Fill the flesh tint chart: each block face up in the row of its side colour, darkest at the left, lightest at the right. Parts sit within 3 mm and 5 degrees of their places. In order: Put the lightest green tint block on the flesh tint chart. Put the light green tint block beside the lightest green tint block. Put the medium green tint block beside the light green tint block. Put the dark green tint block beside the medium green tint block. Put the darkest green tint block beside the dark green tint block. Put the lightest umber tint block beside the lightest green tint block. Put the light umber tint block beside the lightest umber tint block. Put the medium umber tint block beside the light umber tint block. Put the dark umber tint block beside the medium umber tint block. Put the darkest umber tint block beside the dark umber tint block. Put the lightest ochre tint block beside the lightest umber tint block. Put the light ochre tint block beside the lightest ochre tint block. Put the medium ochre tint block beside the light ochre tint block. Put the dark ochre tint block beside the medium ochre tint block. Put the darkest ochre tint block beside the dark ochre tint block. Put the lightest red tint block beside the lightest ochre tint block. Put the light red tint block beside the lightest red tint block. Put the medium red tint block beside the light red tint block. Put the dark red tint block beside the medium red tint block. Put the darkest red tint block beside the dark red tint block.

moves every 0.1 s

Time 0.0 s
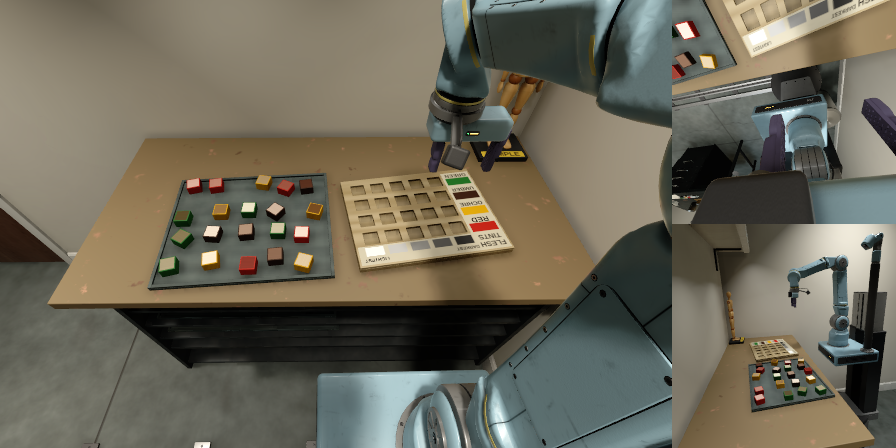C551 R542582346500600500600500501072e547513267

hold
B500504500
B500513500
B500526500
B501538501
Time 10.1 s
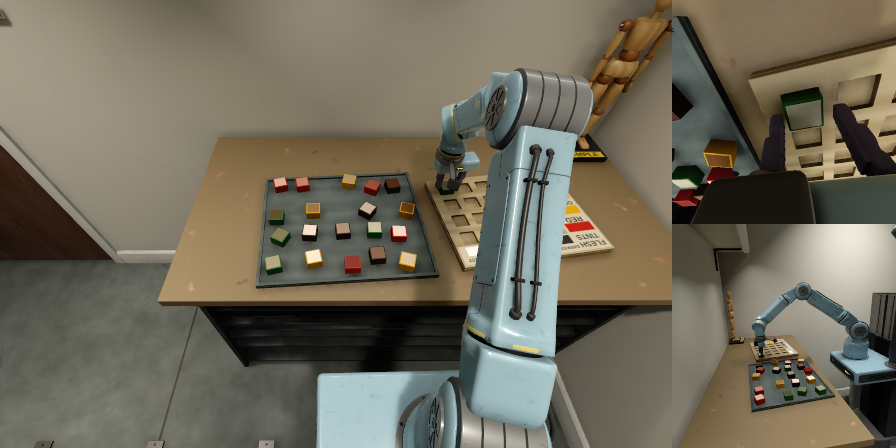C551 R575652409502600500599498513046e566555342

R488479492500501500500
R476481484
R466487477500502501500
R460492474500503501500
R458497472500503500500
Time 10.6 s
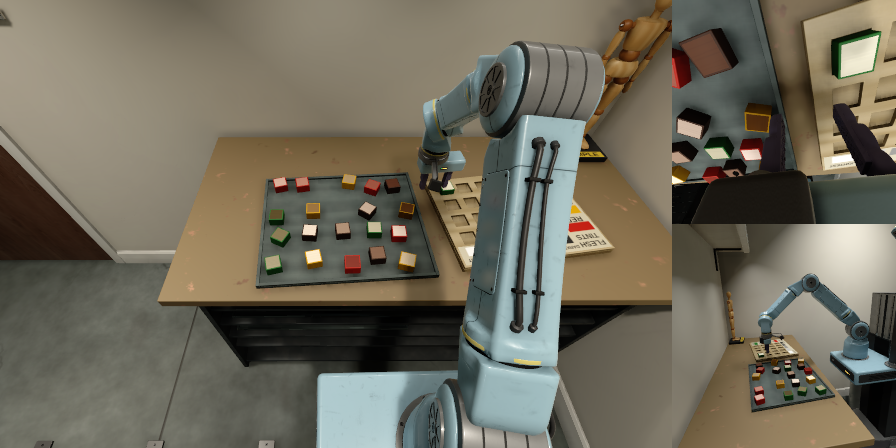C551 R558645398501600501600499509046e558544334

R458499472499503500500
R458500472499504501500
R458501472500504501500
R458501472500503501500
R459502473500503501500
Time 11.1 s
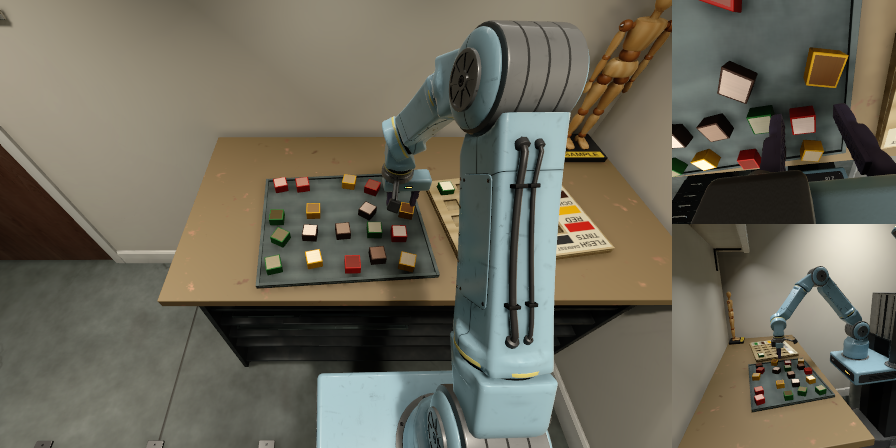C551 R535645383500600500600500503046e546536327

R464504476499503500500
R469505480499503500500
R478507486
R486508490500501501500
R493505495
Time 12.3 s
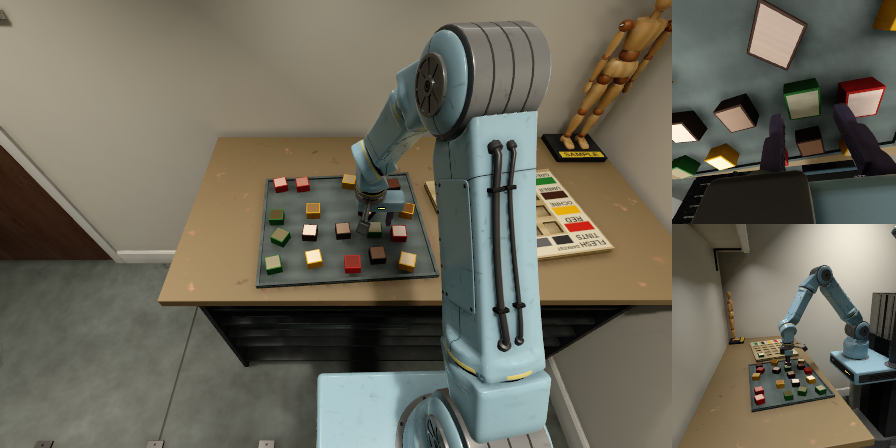C551 R522652374500600500600500499046e537537326

R500516500e499509510
R500512500e498506507
R500507500e498504504
R500503500e499502502
R500501500e500501500
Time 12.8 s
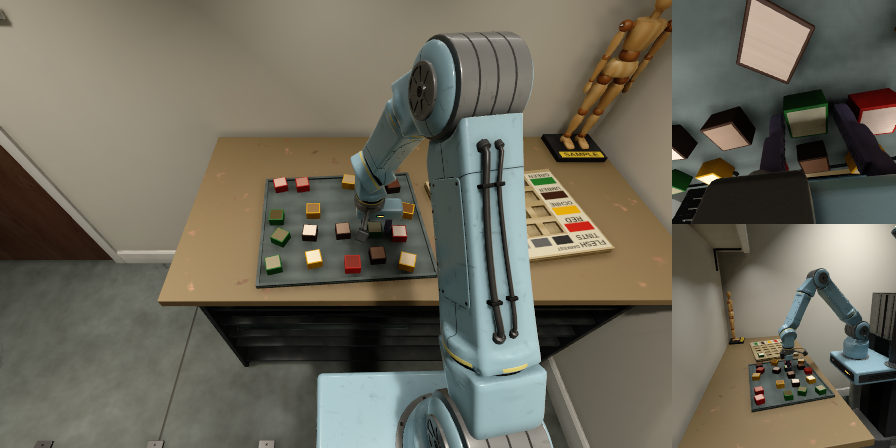C551 R522658374500600500600500499046e536540330

hold
R500500500500500500460
R500500500500500500460
R500500500500500500460
R500500500500500500464
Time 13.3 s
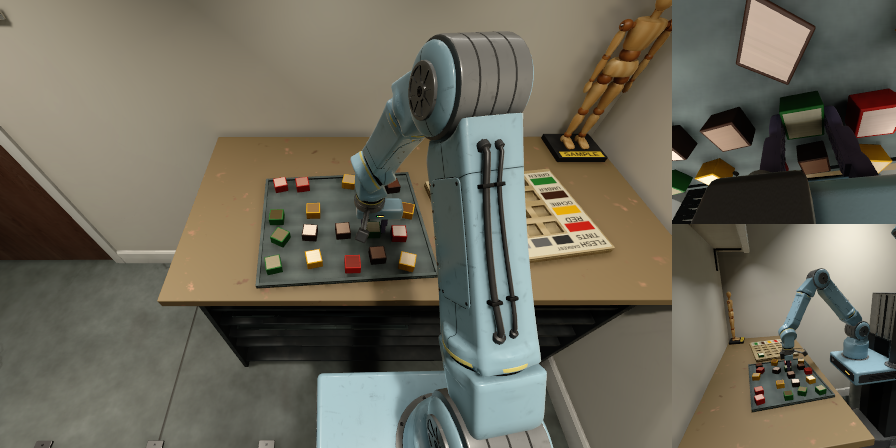C551 R522658374500600500600500499035e536540329

hold
hold
R500489500
R502478501
R513473506
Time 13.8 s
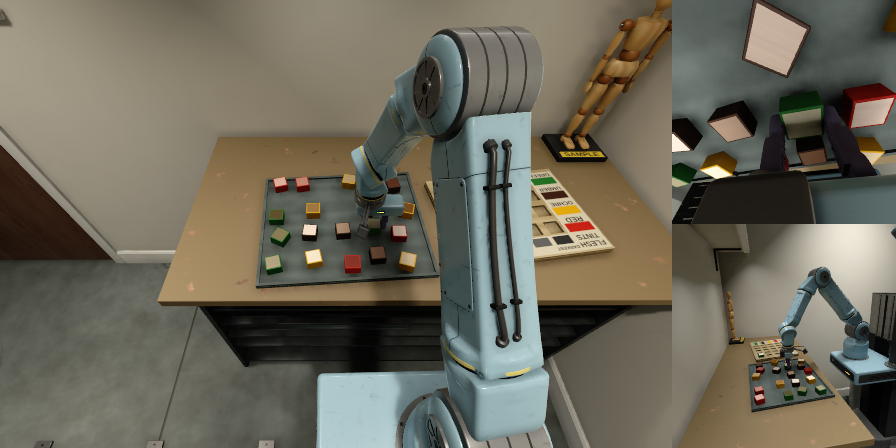C551 R523653375500600500600500499035e537537327

R525476514500499499500
R536482520500498499500
R542489523500497500500
R546495525500497500500
R546498526500497499500
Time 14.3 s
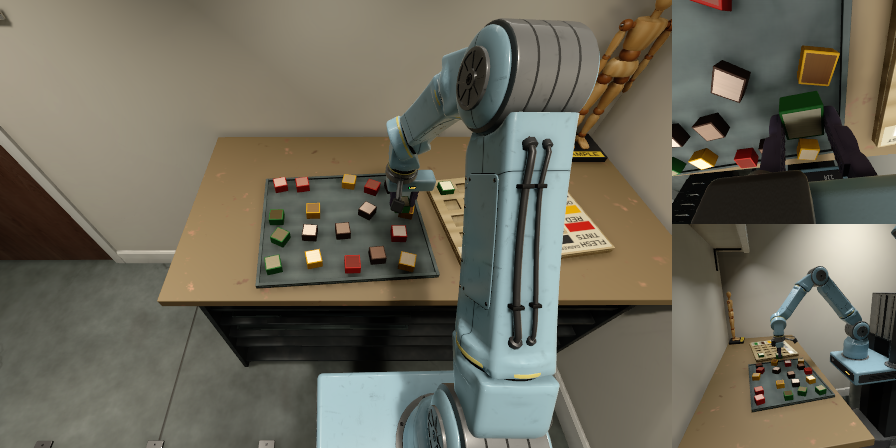C551 R542644385500600500600500503035e549537327

R546499526500497499500
R546499525
R547499525501498500500
R546499526501497500500
R547500526500497499500
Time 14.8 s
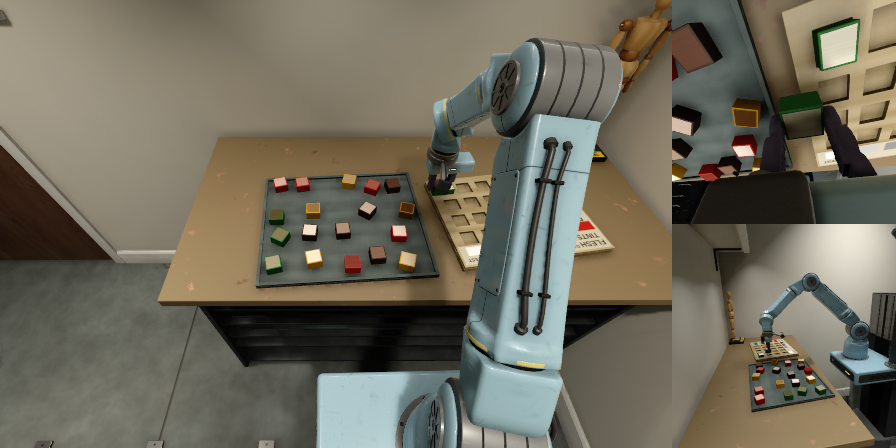C551 R568644399501600500600499508035e562544333

R546502525500497499500
R541506523
R534509519501498499500
R524512513501498499500
R513512507500498500500
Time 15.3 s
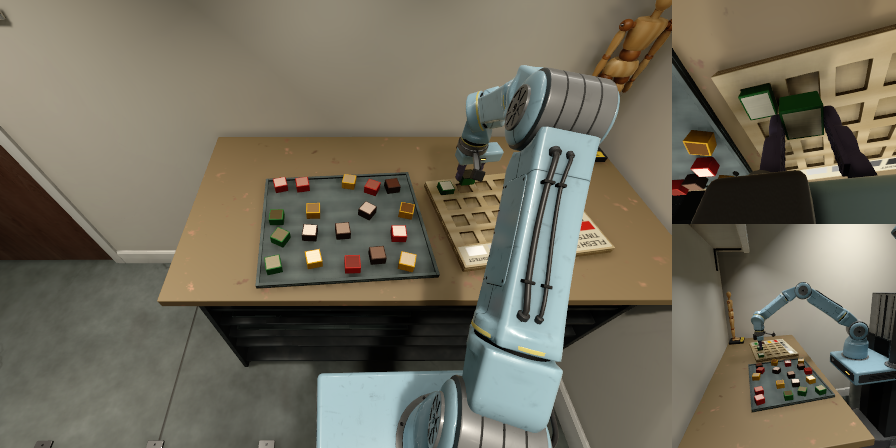C551 R588648410502600500599498513035e573555340

R506507504
R502503501
hold
hold
R500505500
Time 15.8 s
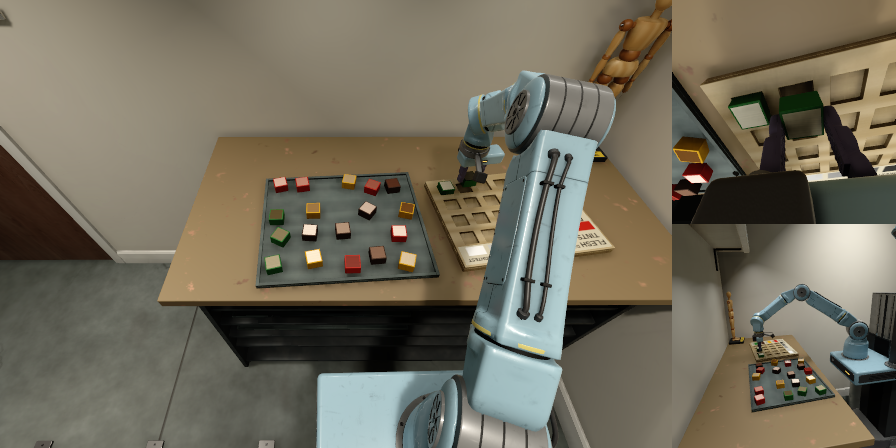C551 R589650411502600500599498513035e574557341

R500510499500500501500
R500512499
R500510500
R499508500
R500507500
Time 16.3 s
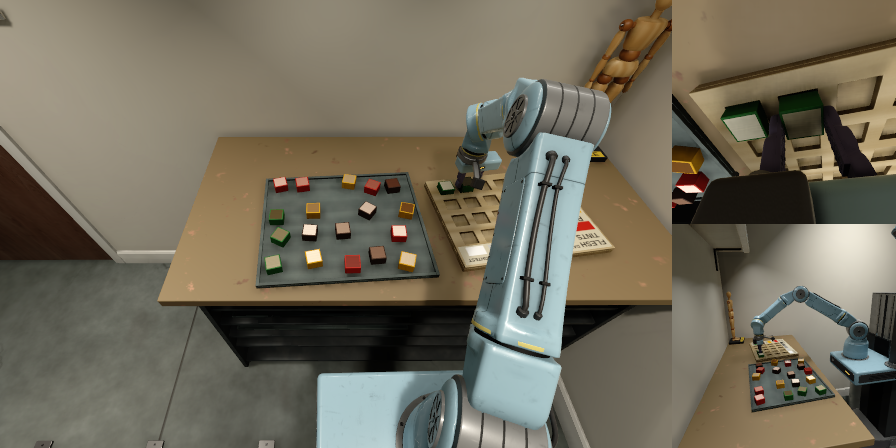C551 R589655410501600500599499514035e575560343

R500506500
R500505500500500500511
hold
R500502500
hold
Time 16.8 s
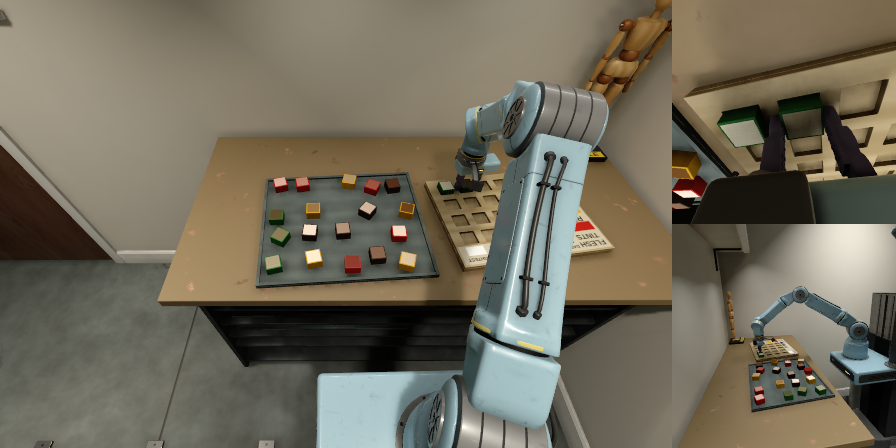C551 R589656410501600500599499514035e575561343

hold
hold
hold
hold
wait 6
R499496500
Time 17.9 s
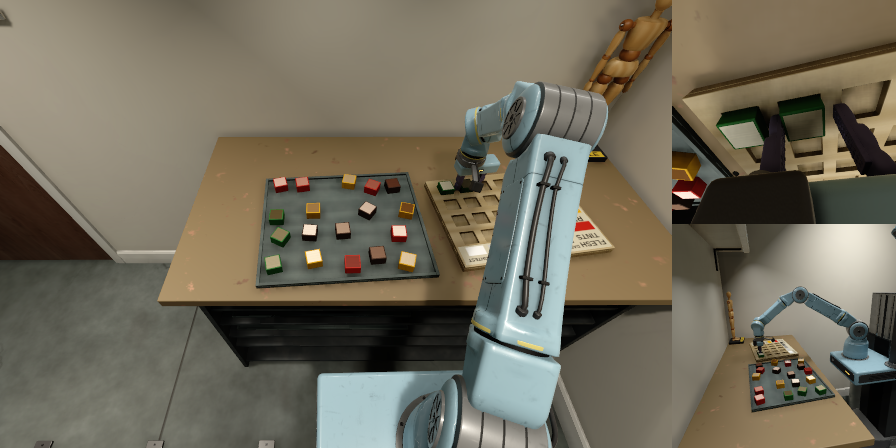C551 R589657410501600500599499514046e575561343

R498491500
R498483500
R497477498
R484478492
R468482484
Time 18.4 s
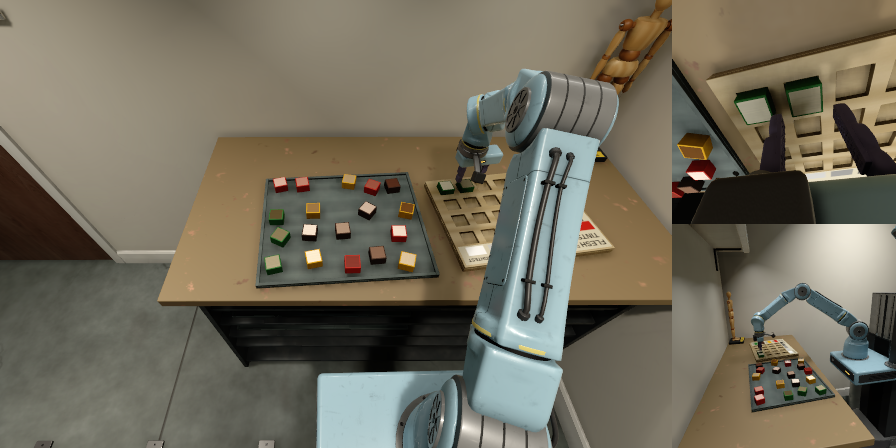C551 R586648409501600500599499514046e572555340

R457488479499499500500
R453494476
R452499476500499500500e480480487
R451499475e480482487
R451500476500499501500e477484488
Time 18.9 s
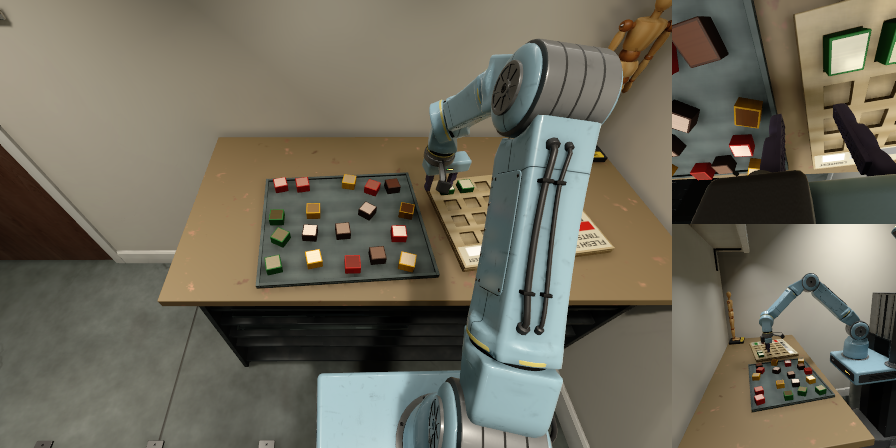C551 R561645397501600500599499515046e560543332

R451500476
R451500475
R452500476500499500500
R451501476
R452500476499499500500
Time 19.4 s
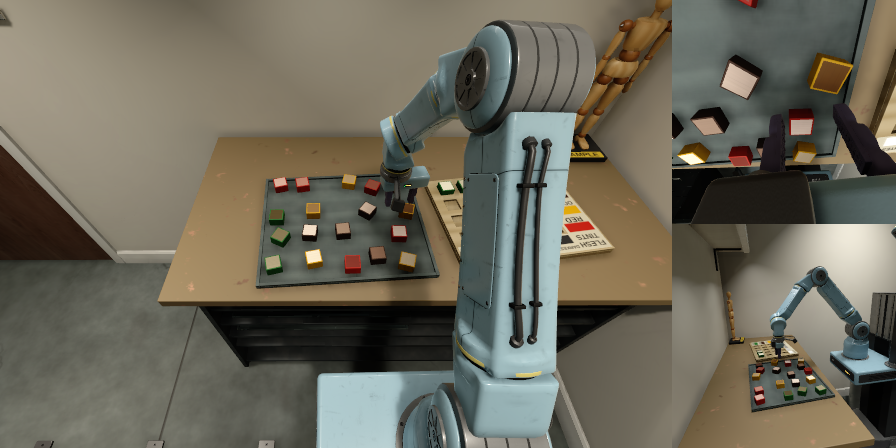C551 R534645384501600501599499516046e546536326

R451500475499499500500
R452500476500499500500
R452501476500499501500
R452501476500499501500
R451500475
